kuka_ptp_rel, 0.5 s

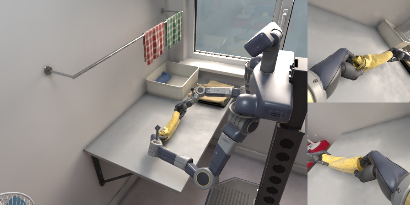R joints 70 39 -86 85 -90 49 -166, 499 -112 804, -14 86 -50, 99 8 -14, 0, tips 17 38 123, 16 59 124, 6 45 63, -10 43 56, -22 42 51. L joints 55 42 -75 73 -83 59 -170, 512 96 804, -32 -83 -45, -94 24 23, 3, tips 18 -35 123, 16 -60 124, 7 -45 63, -10 -43 56, -22 -42 51. Torso joints 518. Base. Camera 30 1098 1808, 39 -73 -56, -90 -43 -7

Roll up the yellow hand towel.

L: PTP_REL {A1 0.35, A2 1.53, A3 -1.83, A4 1.85, A5 -3.44, A6 -0.98, A7 5.12}
L: GRIP(11.6)
L: SET_thumb({thumb_x -0.3, thumb_y 17.6, thumb_z 3.9})
L: SET_index({index_x -1.1, index_y -15.9, index_z 3.6})
L: SET_middle({middle_x 0.1, middle_y 1.1, middle_z 7.4})
L: SET_ring({ring_x 0.1, ring_y 2.5, ring_z 8.7})
L: SET_little({little_x 0.6, little_y 2.0, little_z 5.0})
